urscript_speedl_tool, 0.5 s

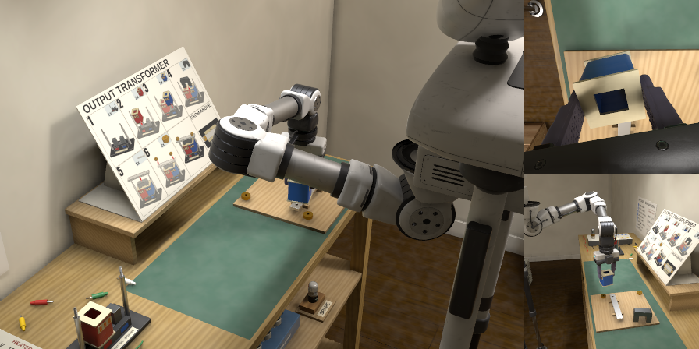R 96 884 1411, -1 100 1, -96 -1 27, 56. Base. Camera 1016, 0 52 85, 100 0 0

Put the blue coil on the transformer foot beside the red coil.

speedl(in_tool([0.222, 0.136, -0.074, 0.00, 0.01, 0.09]), a=5)
rq_move(154)
set_base([0.000, 0.000, 0.000])
